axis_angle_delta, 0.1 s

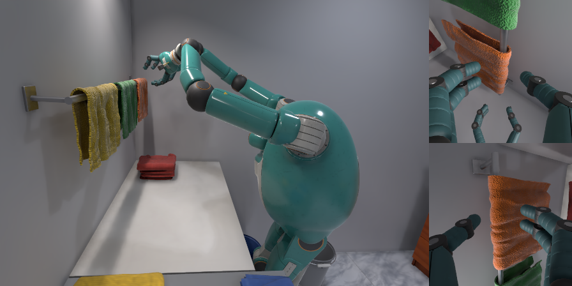R 699 -251 1327, 84 4 -54, -53 -18 -83, 54, tips 0 -36 146, 12 35 146, -12 35 147. L 651 -67 1325, 84 -26 -48, 53 15 84, 54, tips 0 36 145, 12 -35 146, -12 -35 146. Base. Camera 170 946 1356, 16 -94 -29, -98 -19 6

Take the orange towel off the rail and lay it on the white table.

right position: 0.6 -0.2 -0.2; rotation: 0.05 -0.05 -1.00 0.3; gripper: 5.3; thumb: 0.0 0.2 0.0; index: 0.0 -0.1 0.0; middle: 0.0 -0.1 0.0
left position: 0.6 -0.1 -0.3; gripper: 5.3; thumb: 0.0 -0.2 0.0; index: 0.0 0.1 0.0; middle: 0.0 0.1 0.0
base: 0.0 0.0 0.0
